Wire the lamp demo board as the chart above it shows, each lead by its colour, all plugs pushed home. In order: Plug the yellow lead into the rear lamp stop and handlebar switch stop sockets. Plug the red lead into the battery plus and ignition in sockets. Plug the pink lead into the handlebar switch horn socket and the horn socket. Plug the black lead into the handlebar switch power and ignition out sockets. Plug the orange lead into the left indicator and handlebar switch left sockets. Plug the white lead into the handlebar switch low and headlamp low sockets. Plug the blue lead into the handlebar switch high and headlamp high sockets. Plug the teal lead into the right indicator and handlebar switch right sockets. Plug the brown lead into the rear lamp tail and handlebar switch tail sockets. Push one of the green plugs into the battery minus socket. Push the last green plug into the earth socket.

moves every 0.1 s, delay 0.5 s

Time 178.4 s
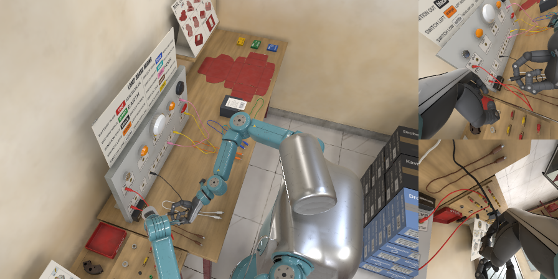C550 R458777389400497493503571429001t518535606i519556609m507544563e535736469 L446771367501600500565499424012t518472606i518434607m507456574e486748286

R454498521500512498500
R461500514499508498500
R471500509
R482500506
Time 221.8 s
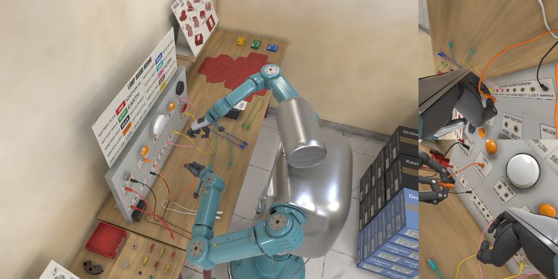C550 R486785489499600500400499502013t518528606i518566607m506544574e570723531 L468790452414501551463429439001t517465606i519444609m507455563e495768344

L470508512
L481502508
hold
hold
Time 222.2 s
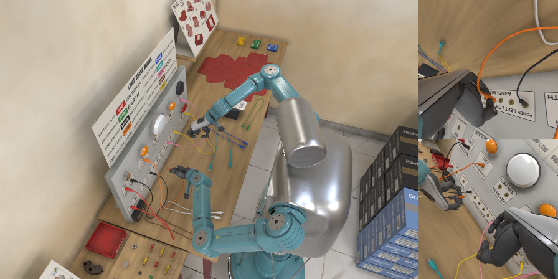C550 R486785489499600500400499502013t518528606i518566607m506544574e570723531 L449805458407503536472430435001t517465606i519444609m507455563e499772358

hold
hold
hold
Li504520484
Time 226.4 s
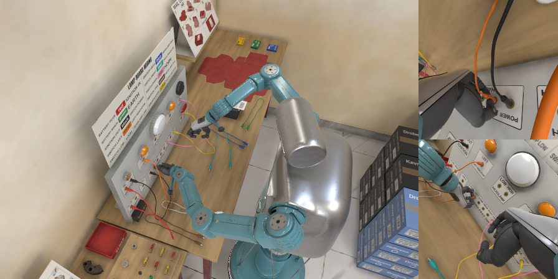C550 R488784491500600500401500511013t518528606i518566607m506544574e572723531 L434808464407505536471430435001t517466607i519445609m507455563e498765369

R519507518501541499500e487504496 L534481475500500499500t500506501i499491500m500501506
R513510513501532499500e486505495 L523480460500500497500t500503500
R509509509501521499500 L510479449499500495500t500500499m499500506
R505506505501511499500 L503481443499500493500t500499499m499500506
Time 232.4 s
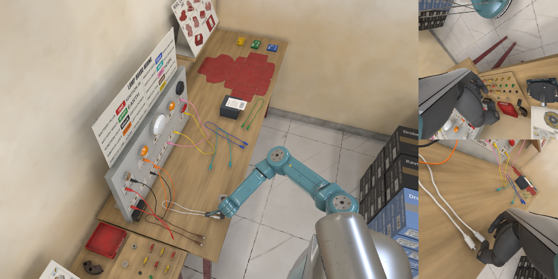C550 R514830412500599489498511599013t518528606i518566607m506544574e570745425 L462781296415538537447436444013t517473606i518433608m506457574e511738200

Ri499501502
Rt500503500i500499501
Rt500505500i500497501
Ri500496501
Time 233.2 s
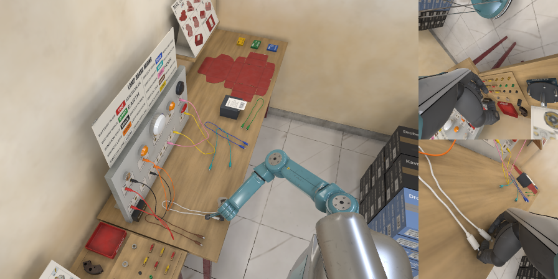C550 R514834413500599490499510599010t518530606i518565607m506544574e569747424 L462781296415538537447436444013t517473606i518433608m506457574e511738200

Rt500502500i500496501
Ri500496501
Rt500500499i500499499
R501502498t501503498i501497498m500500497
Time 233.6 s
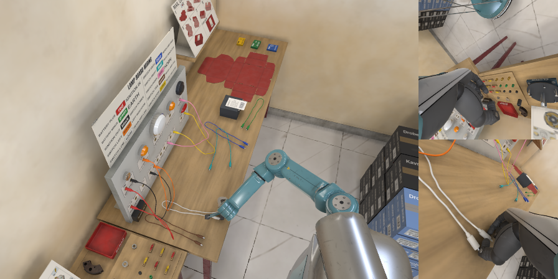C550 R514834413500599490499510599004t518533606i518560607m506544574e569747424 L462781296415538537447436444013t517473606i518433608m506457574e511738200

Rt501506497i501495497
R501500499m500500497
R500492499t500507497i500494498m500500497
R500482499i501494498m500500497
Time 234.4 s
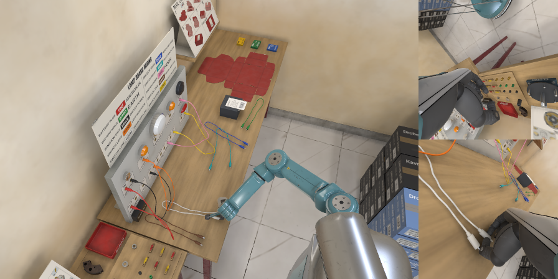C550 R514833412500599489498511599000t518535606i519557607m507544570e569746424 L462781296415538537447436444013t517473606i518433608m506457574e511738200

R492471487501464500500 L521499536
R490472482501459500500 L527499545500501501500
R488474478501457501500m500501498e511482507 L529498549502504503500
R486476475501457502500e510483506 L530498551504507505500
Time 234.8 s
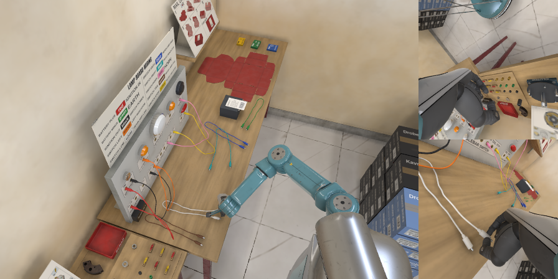C550 R514822411501600491485509598000t518535606i518557608m507544567e572740428 L463781298415538537447436444013t517473606i518433608m506457574e510739201

R486477474501457502500e508485504 L531499551505509507500
R486477474501457502500e506486503 L532499551505510509500
R487478475500457502500e504486502 L531499551505511509500
R487479475499457501500e500485500 L531499551506512508500
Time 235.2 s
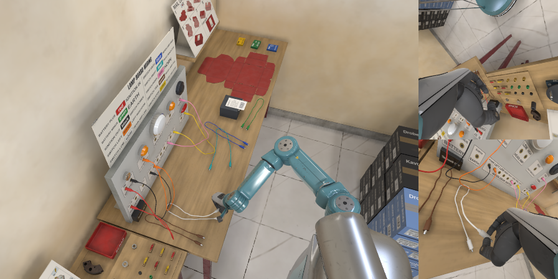C550 R510809404505600495433507574000t518535606i518557608m507544564e577732431 L474781316415536539447435445013t517473606i518433608m506457574e503745215

R488481477499457501500e496484498 L531499552506512508500
R489483480499457502500 L530499550506512509500
R491486484499460502500 L528499546506512509500
R491488486498465502500 L525499541505511508500
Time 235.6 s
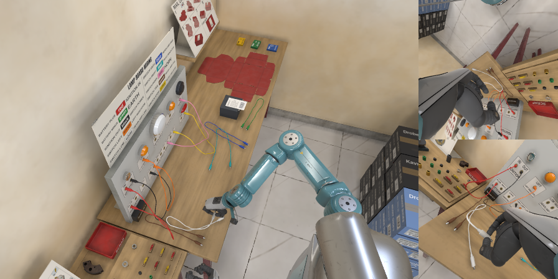C550 R504800393504600500402504518000t518535606i518557608m507545563e580726433 L487780339418523553447433448013t517473606i518433608m506457574e500753233

R493490488498474501500 L519500532504509506500
R495493491499483501500 L513500522503506504500
R497496494 L507500511501503502500
R499499498500497500500
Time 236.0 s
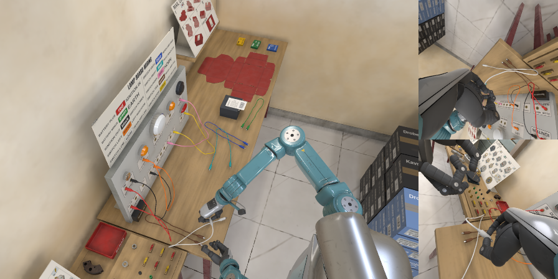C550 R499792384502600501410502457000t518536606i518557608m507545563e577720432 L500778361427508568447431451013t517473606i518433608m506457574e501759251

L500500500500501500500
R501500500500500500500
R500500500
hold
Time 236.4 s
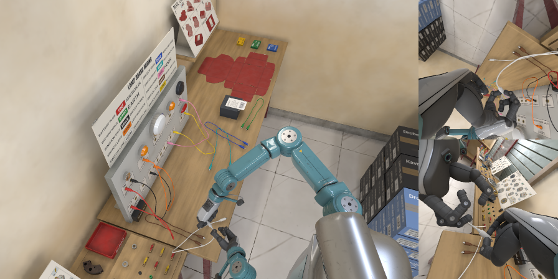C550 R497789380500600500425500434000t518536606i518557608m507545563e574720430 L507778372433500575447429453013t517473606i518433608m506457574e503761259

hold
hold
L494509505502500501500
L489517510503500502500
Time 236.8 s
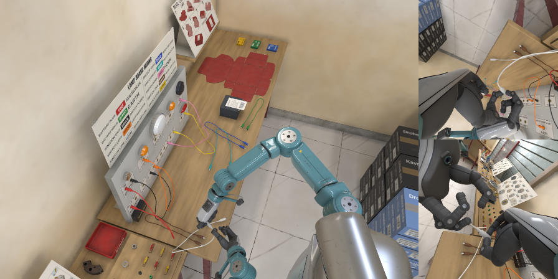C550 R497789380500600500425500434000t518536606i518557608m507545563e574720430 L507778372434500575447429454013t517473606i518433608m506457574e503761259

L487520513504501503500
L487517514504501503500
L488511512
L491505510501500501500
L495501506
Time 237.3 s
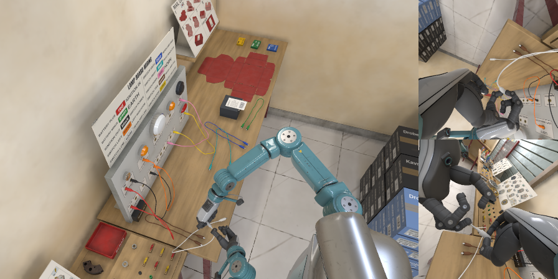C550 R497789380500600500425500434000t518536606i518557608m507545563e574721430 L505780373434498575448429452013t517473606i518433608m506457574e504763259

hold
hold
Rt501506498i502492495
hold
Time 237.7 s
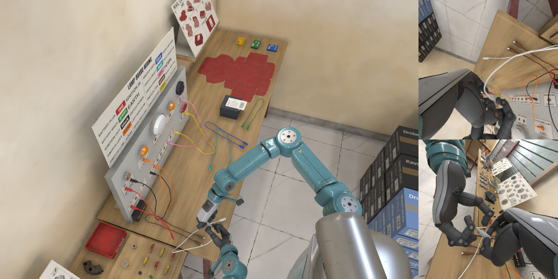C550 R497789380500600500425500434000t518536606i518557608m507545563e574720430 L500786379435493575450430450013t517473606i518433608m506457574e506766262

Lt500496500i500504500
Lt500495500i500506500
hold
Li501506500
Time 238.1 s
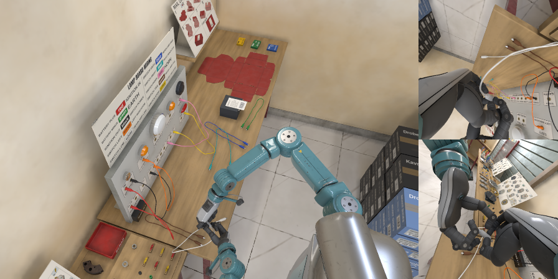C550 R497789380500600500425500434000t518535606i519557608m507545563e574720430 L499786380435492575450430449013t517473606i518433608m506457574e506765263

Li501506500
Lt501498500i501506499
Lt500497500i500501499
Lt500497500
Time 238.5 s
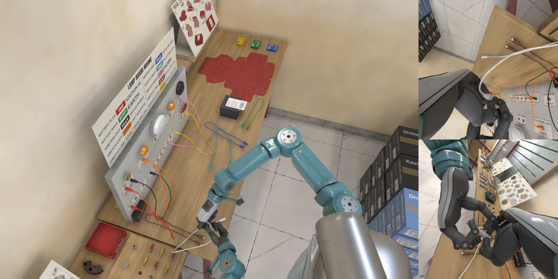C550 R497789380500600500425500434000t518535606i519556607m507545563e574720430 L499786379435492575450430449007t517469606i518438608m506457574e506765263

Lt500497498i501506497m500500499
Lt501490494i502514493m500500497
Lt502484490i504519488
Lt502483490i502519487m500500497
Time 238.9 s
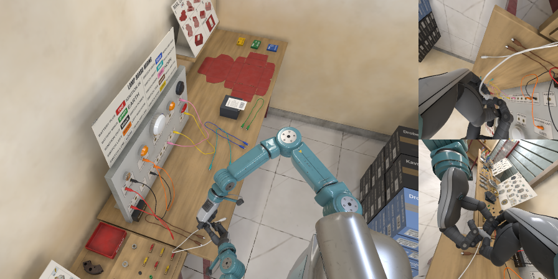C550 R497789380500600500425500434000t518535606i519556607m507545563e574720430 L499786379435492575450430449002t518467607i518442609m506457574e506765263

Lt502482490i500519487m500500497
Li503520486m500500497
Lm500500497
Lt504483489m500500497
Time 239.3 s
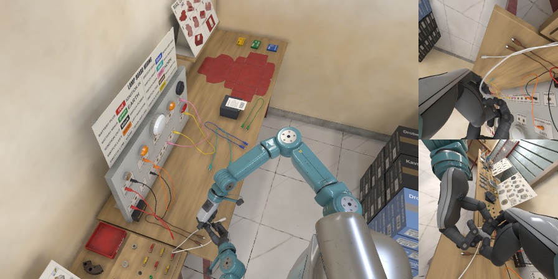C550 R497789380500600500425500434000t518535606i519556607m507545563e574720430 L499786380435492575450430449000t518465606i523443608m506456572e506765263

hold
Lm500500497
Rt500505498i501493496
Rt500502499i500497498
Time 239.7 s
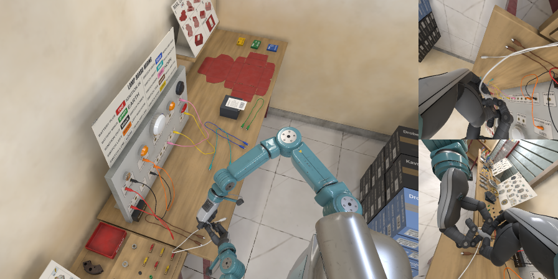C550 R497789380500600500425500434000t518535606i519556607m507545563e574720430 L499786379435492575450430449000t516464606i518443609m506456568e506765263

Rt500499500i499500500 Lm500499498
Ri500501500
R501500501t500498500i500502500
Rt500497500
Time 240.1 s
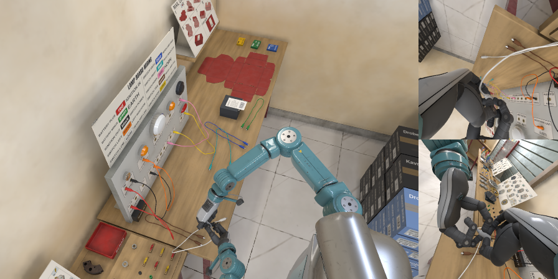C550 R497789380500600500425500434000t518535606i520556607m507545563e574720430 L499786380435492575450430449000t517464606i518443609m506456565e506765263

R500500500t500495501i500503499
Rt500494502i499508500m500499505
Rt500496500i499508500m500498507
Ri499505501m500498508
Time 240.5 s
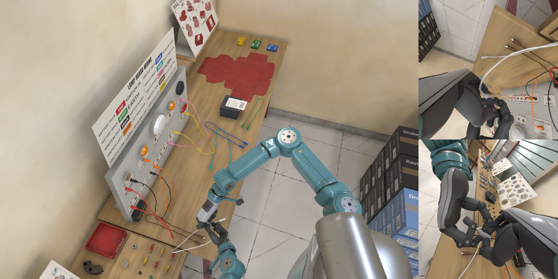C550 R497789380500600500425500434003t518534606i519559608m507545563e574720430 L499786380435492575450430449000t518465606i518443609m506455563e506765263

Ri499500500m500500506
Rm500501504
R500499500
R500489501
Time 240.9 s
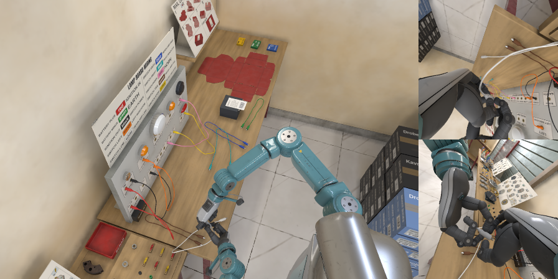C550 R497789380500600500425500434012t518528607i518566607m507544567e574720430 L499786379435492575450430449000t518465606i518443609m506455563e506765262

R501476503m500500501
R504473512500503500500 L505501494
R509480522500507500500e519491507 L512502485
R513499525500516500500e524492508 L500505487498499499500
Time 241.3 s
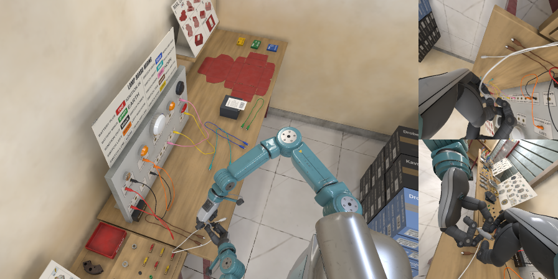C550 R497789380500600500425500434012t518528606i517566608m507544573e574720430 L499786379435492575450430449000t518465606i518443609m506455563e506765262

R516519522500527499500e522499507 L479507497497497497500
R516530517500533499500e520514507 L463507507495495496500
R515533512500536500500e516527506 L458507513493494494500
R514532511500538500500e511527504 L456505515492493493500
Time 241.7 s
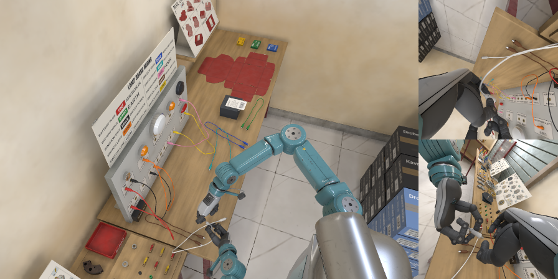C550 R499779385500600500422500437012t518528606i517566608m507544574e580717432 L501787376435492575450430449000t518465606i518443609m506455563e506767260

R515533511500541501500e503523501 L456505515492492493500
R516535512501542501500 L459506514492492493500
R516535513501543501500 L465504512494494494500
R516534513500543500500 L476502508496496496500
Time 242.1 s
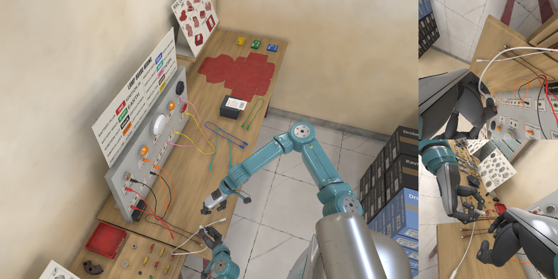C550 R506790393501600500402501478012t518528606i517566608m507544574e588722436 L488790378430502571449429451000t518465606i518443609m506455563e503760263

R515531514500543500500 L489501504
R514528514501541500500e480519490 L498501501499499499500
R513524512501538500500e480517489
R510520510501531500500e485515491
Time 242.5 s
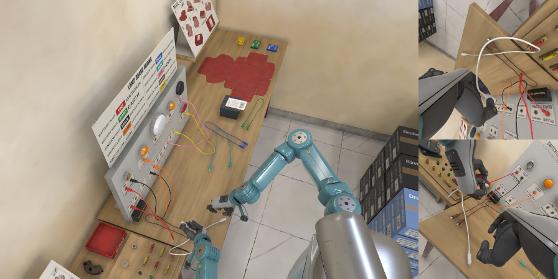C550 R513805398500600500408501539012t518528606i517566608m507544574e588732435 L470793384424516563447429453000t518465606i518443609m506455563e502749275

R508515508501520499500
R505509505500510499500
R502504502
hold
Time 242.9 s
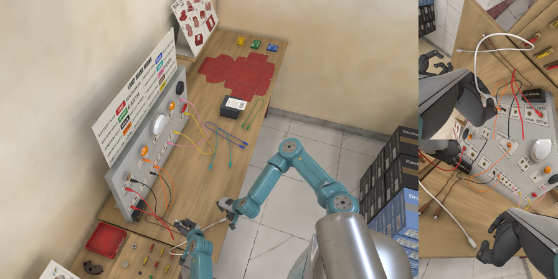C550 R519817404500600499446500584012t518528606i517566608m507544574e580741431 L467793385423519561447429453000t518465606i518443609m506455563e503747278

hold
Lt502483490i505520484
hold
hold
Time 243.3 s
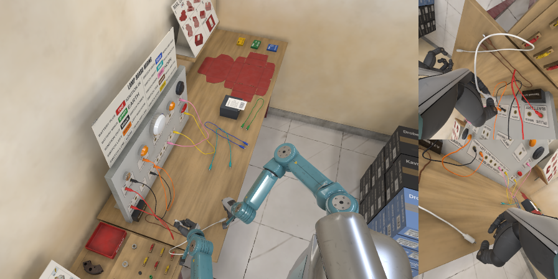C550 R521821406500600500464501593012t518528606i517566608m507544574e578744430 L467793385423519561447429454000t518465606i518443609m506455563e502747278

R500500501
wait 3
R496510498500498500500
R492520496500496500500
R492524495500494500500
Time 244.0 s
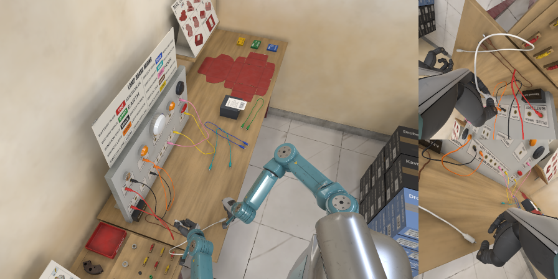C550 R521821407500600500463500593012t518528606i517566608m507544574e579744430 L467793385423519561447429454000t518465606i518444609m506455563e502747278

R494524497500493501500
R497520499500495501500 L500499500
R500515499e496505496
R500508499
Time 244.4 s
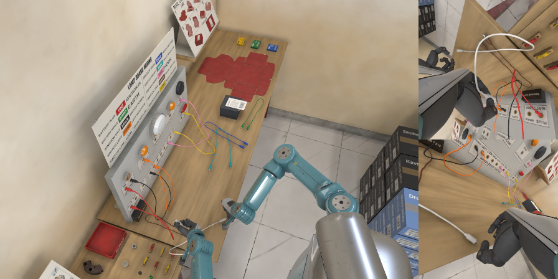C550 R519825406501600500461501592012t518528606i517566608m507544574e577746428 L467793385423519561447429454000t518465606i518444609m506455563e503747278

R500503500
hold
Ri500501501
Rt500502501i500498501
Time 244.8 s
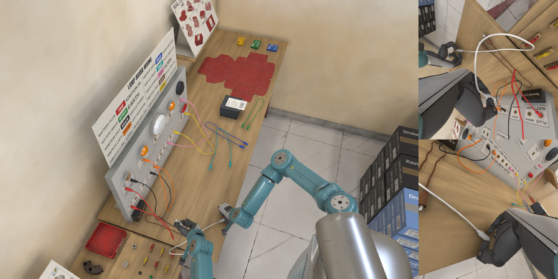C550 R518834405500600500454500589012t518528606i517566607m507544574e575750426 L467793385423519561447429454000t518465606i518444609m506455563e502747278

Rt500504501i500496501
hold
Rt500504500i500496501
Ri500496501 Lt501483491
Rt500502500i500496501
Rt500502500i500496500
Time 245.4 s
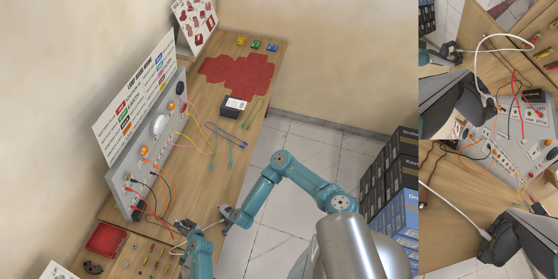C550 R518834405499600500454500589010t518529606i518564607m507544574e575750426 L467793384423519561447429453000t518465606i518444609m506455563e502747278

Rt500503500i500495500
Rt500503500
Rt500501499i500498499
Rt501507496i501494496m500500498
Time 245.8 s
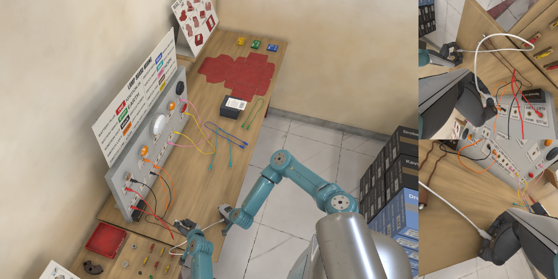C550 R517834405499600500454500589004t518533606i518560607m507544574e575750426 L467793385423519561447429454001t518465606i518444609m506455563e502747278

Rt502512493i503489493m500500497
R501501499t502513492i503488493m500500497
R501493499t501513493i501487494m500500497
R500482500t502513494m500500497
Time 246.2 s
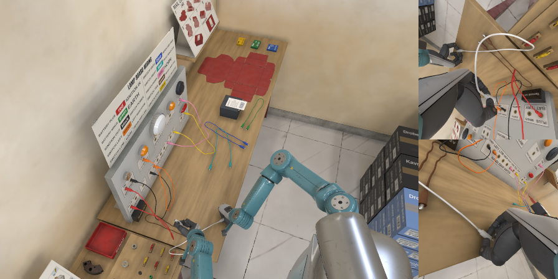C550 R517834405499600500454500589002t517534606i518558607m507544574e575750426 L467793385423519561447429453001t517465606i518444609m506455563e502747278

R499469501500497500500m500500497
R499460499500492500500i501487492m500500497 L500499498
R495451495500484500500e511472512 L499493488501499501500
R489446490500476499500m500500497e510468511 L498485476501498502500
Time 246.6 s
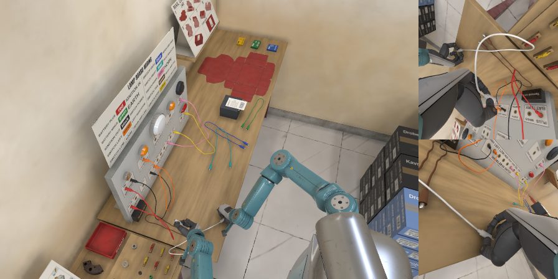C550 R518833405500600500454500589000t518536604i519557606m507544571e575749427 L467793385423519561447429454001t517465606i518444609m506455563e502747278

R481447481500469499500e506471507 L497477464502497502500
R475451473500466500500m500500497e500475503 L497471456503496503500
R471455469500465500500e492477499 L496468451504496504500
R469456467500464500500e488477497 L496467450504495504500
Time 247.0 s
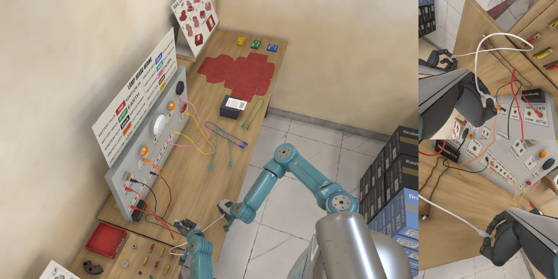C550 R517817404499600500443500582000t517537605i520556607m507544567e580741431 L467792383422518560447429453001t517465606i518444609m506455563e501747275

R468457467500464500500m500501499 L495466449503495504500
R468457467500465500500 L496466449503495505500
R469457467499465500500 L496468450503495505500
R470458467499464500500 L496469453503496504500
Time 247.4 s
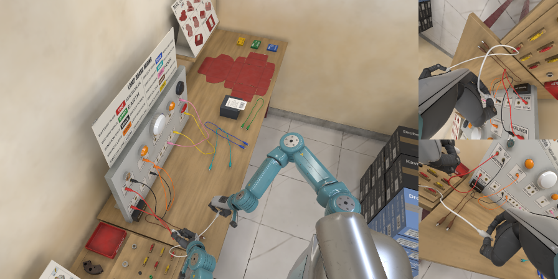C550 R507795394500600500411500546000t517537605i520557607m507544564e580729433 L466780364419512557453429447001t517465606i518444609m506455563e496746256

R473463471500465500500 L497474461502497503500
R477469475500468500500 L497480470501497502500
R482476481500477500500 L498490483501498501500
R488483487499485500500
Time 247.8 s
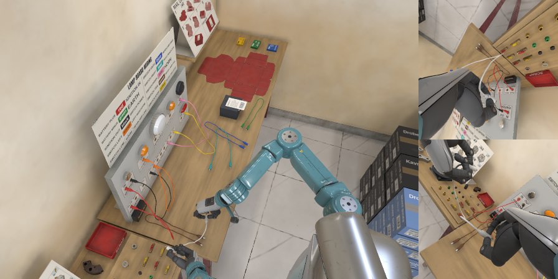C550 R493777379501600500400501495000t517537605i520557607m507545563e572720429 L464765342414504551462429441001t517465606i518444609m506455563e496741234

R494491493499492501500 L500500500
hold
hold
hold
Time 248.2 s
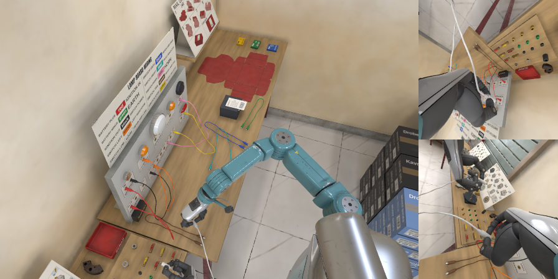C550 R483763368501600500412501452000t517537605i520557607m507545563e562715423 L463757329412500548466429438001t517465606i518444609m506455563e498737222

hold
hold
R500501501 L500500501
hold
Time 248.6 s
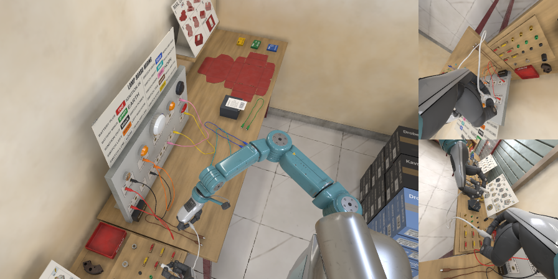C550 R482760366500600500416500446000t517537605i520557607m507545563e560715421 L463757329412500548466429438001t517465606i518444609m506455563e498737222

Rt504512494i502486491
hold
hold
hold
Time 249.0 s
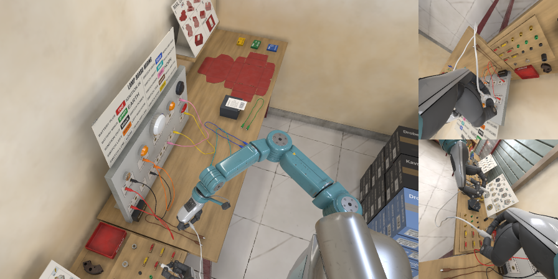C550 R482760366500600500416500446000t517537605i520557607m507545563e560716421 L463757329412500548466429438001t517465606i518444609m506455563e498737222

hold
B501497500
B502491500
R501500502500500499500 B504483500
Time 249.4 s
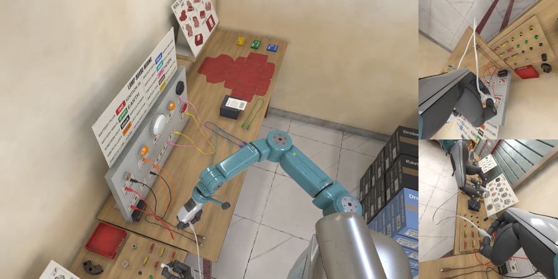C550 R482761366500600500416500446000t520536605i519556607m507545563e560716421 L463757329412500548466429438001t517465606i518444609m506455563e498737222

L500500502 B507475500
R500500502500500500500 B509468500
R499501501 B510461500
B511455500
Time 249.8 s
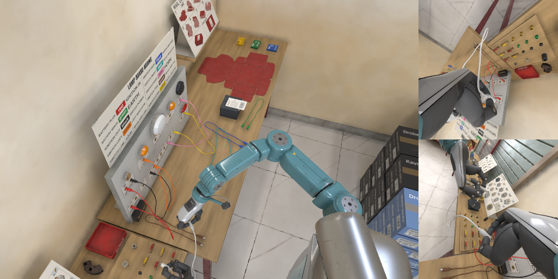C550 R482760368500600500416500446000t520536605i519556607m507545563e561716423 L463757330412500548466429438001t517465606i518444609m506455563e498737224

B512450500
Rt500512494i503487491 B514446499
B515441499
B516438500
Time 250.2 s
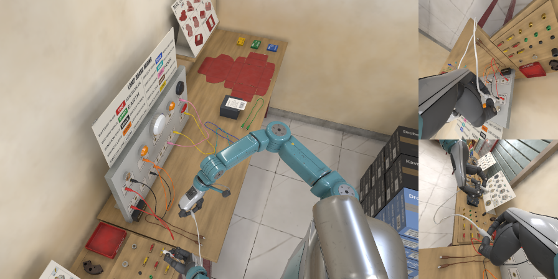C550 R483761382500600500416501446000t520536605i519556607m507545563e561715437 L464757345412500548466429438001t517465606i518444609m506455563e499737238

B516436500
B517435500
B517434500
B517434500
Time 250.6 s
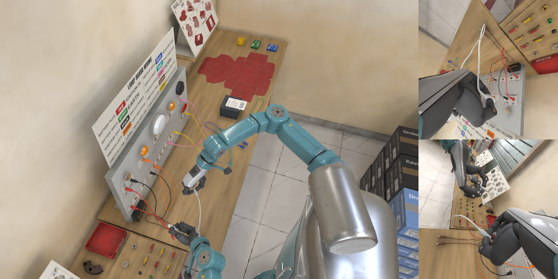C550 R485761408500600500416500446000t520536605i519556607m507545563e564715463 L466757370412500548466429438001t517465606i518444609m506455563e501737263

B516436500
B515439500
B515442500
B514446500
